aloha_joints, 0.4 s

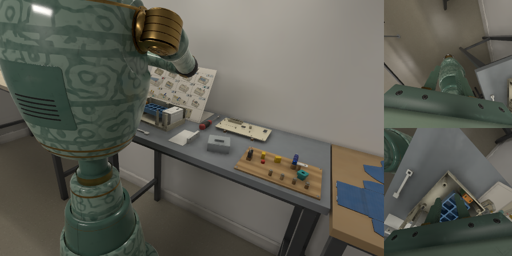R joints 68 4 -80 80 101 -114 -17, 438 31 973, 1 0 -100, 79 61 1, 32. L joints 99 98 -113 138 104 -94 107, 254 387 1023, 0 0 -100, 61 -79 0, 38. Torso joints 428. Base. Camera -573 -494 1332, 88 21 -42, 26 -96 7
[1.720, 1.711, -1.975, 2.415, 1.816, -1.639, 1.876, 0.35, 1.191, 0.077, -1.399, 1.404, 1.759, -1.981, -0.295, 0.29, 0.428, 0.000, 0.000, 0.000]

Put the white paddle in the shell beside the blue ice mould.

[1.720, 1.710, -1.976, 2.415, 1.815, -1.638, 1.877, 0.35, 1.131, 0.132, -1.413, 1.618, 1.772, -2.061, -0.945, 0.29, 0.428, 0.000, 0.000, 0.000]
